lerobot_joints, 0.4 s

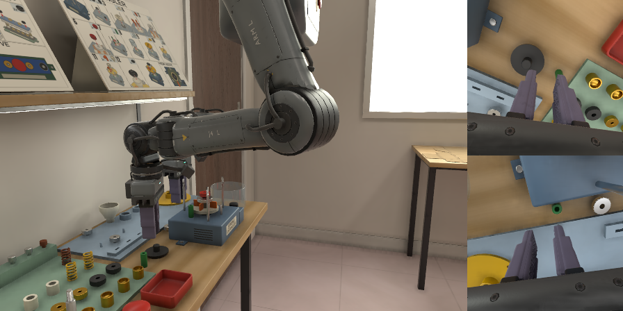R joints -10 9 -39 104 19 -91 22, 296 -70 69, -1 -1 -100, 2 100 -1, 25. L joints -30 10 -19 118 15 -86 24, 236 182 75, 0 0 -100, -30 95 0, 25. Torso joints 580. Base. Camera -174 819 383, 31 -93 -19, -95 -31 -1
{"right_j1.pos": -9.8, "right_j2.pos": 8.7, "right_j3.pos": -39.1, "right_j4.pos": 103.7, "right_j5.pos": 19.3, "right_j6.pos": -91.2, "right_j7.pos": 21.9, "right_grip.pos": 26, "left_j1.pos": -29.9, "left_j2.pos": 10.0, "left_j3.pos": -19.1, "left_j4.pos": 117.9, "left_j5.pos": 14.9, "left_j6.pos": -86.4, "left_j7.pos": 24.0, "left_grip.pos": 26, "t1.pos": 579.6, "forward.pos": 0.0, "left.pos": 0.0, "turn_left.pos": 0.0}

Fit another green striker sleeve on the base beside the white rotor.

{"right_j1.pos": -7.2, "right_j2.pos": 6.1, "right_j3.pos": -40.4, "right_j4.pos": 99.5, "right_j5.pos": 18.8, "right_j6.pos": -90.1, "right_j7.pos": 22.3, "right_grip.pos": 26, "left_j1.pos": -31.4, "left_j2.pos": 5.5, "left_j3.pos": -10.9, "left_j4.pos": 116.4, "left_j5.pos": 11.3, "left_j6.pos": -84.2, "left_j7.pos": 16.0, "left_grip.pos": 26, "t1.pos": 579.6, "forward.pos": 0.3, "left.pos": 0.2, "turn_left.pos": 0.0}
